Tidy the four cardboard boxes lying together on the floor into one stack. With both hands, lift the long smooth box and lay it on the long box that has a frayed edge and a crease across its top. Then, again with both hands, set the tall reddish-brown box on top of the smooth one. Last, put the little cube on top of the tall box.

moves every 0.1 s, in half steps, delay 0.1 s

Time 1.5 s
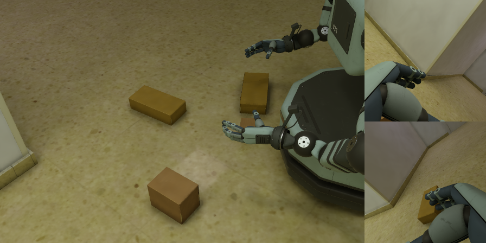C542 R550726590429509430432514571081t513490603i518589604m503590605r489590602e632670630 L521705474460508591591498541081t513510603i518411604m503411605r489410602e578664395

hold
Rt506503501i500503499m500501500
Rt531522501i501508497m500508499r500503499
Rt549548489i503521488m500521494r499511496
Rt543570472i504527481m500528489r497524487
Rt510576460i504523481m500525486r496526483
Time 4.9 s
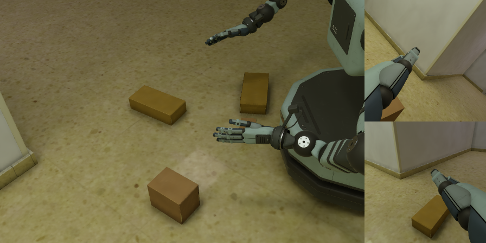C542 R520720589471566431406492532025t546587562i522620581m504629585r485622582e569629626 L521704474460508591591498541025t547413562i522380582m504371585r485378582e578664395

R461486497531478494500
R459486496531478494500
R459486496529480493500
R459488496529480493500
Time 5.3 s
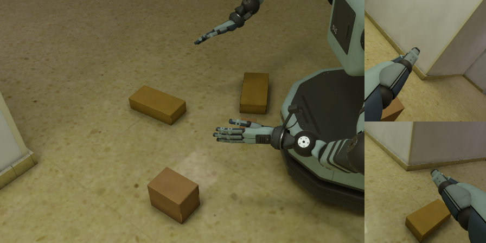C542 R512718589485582444401492515025t546587562i522620581m504629585r485622582e560618614 L521704474460508591591498541025t547413562i522380581m504371585r485378582e578664395

R457488495529480493500
R456488497529480493500
R457488495528480495500
R457488495528480495500
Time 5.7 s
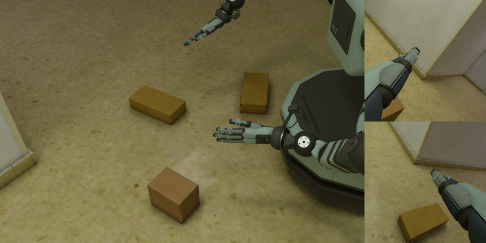C542 R503716589497592462400496497025t546587562i522620581m504629585r485622582e553611602 L521704474460508591591498541025t547413562i522380581m504371585r485378582e578664395

R456488497529480493500
R454488496529480493500
R453490495529480493500
R451492494529480493500
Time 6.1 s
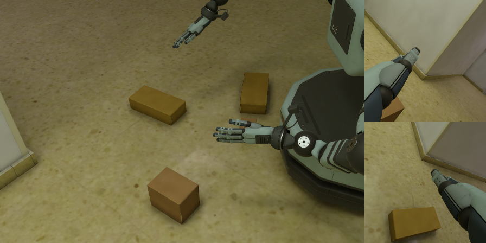C542 R493714589506598483402503482025t546587562i522620581m504629585r485622582e547609589 L521705474460508591591498541025t547413562i522380581m504371585r485378582e578664395

R446494494529478493500
R432500495522484496500
R415510497513492498500
R411530500
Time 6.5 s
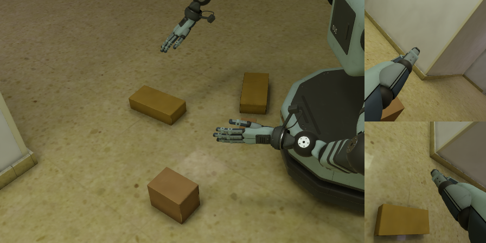C542 R479714588512599503405512470025t546587562i522620581m504629585r485622582e541616580 L521704474460508591591498541025t547413562i522380581m504371585r485378582e578664395

R420554500
R440570502
R463576501
R481572501
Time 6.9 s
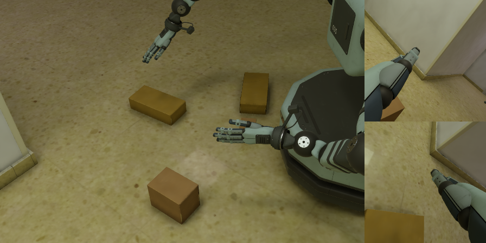C542 R463727588513599504406513469025t546587562i522620581m504629585r485622582e536638583 L521705474460508591591498541025t547413562i522380581m504371585r485378582e578664395

R493558501
R499536502
hold
R502500501
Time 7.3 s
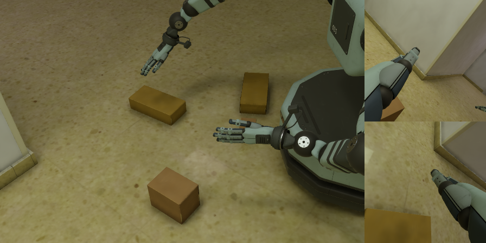C542 R462738588512599504406513470025t546587562i522620581m504629585r485622582e535647584 L521704474460508591591498541025t547413562i522380581m504371585r485378582e578664395

hold
hold
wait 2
R501496498
hold
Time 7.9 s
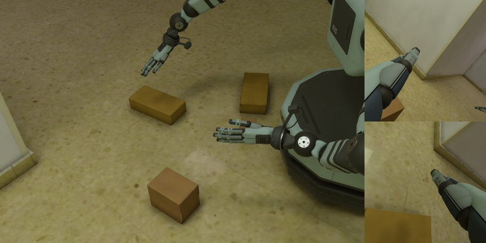C542 R462738588512599504406512470025t546587562i522620581m504629585r485622582e535647584 L521705474460508591591498541025t547413562i522380581m504371585r485378582e578664395

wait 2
L500500500
R500506500 L500506500
R500518500e500524500 L502518501e499520502
R502532501e500536500 L502532501e500534500
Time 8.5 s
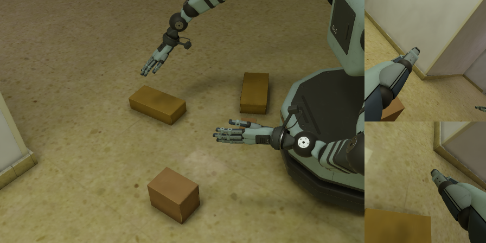C542 R462739588512599504406512470025t546587562i522620581m504629585r485622582e535649584 L521706474460508591591498541025t547413562i522380581m504371585r485378582e578665395

R502542501e500546500 L500542500e497542501
R500548500e500554500 L500548500e495548504
R502552501e500558500 L500552500e495550504
R502544501e500548500 L501544498e499544502
